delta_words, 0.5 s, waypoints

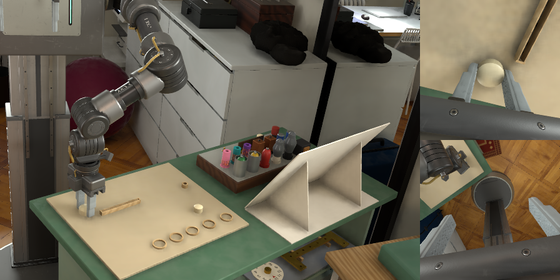R -385 416 1298, 0 100 0, -94 0 -34, 110. L -233 902 1265, 0 100 0, 71 0 -70, 37. Base. Camera 925, 6 46 89, 99 -12 0

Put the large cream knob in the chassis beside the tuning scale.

R right 0 L up 7 close 10 B500500500
